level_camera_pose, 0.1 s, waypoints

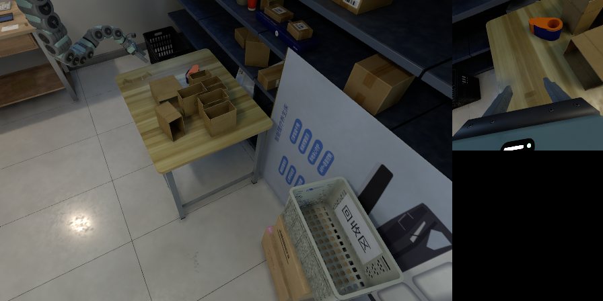R -577 1109 1667, 52 83 21, 35 2 -94, 77. Base. Camera 2024, 0 80 60, 100 0 0
R356777667552583521535502406077 B500500500

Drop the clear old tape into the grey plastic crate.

R348789662551582524542500409077
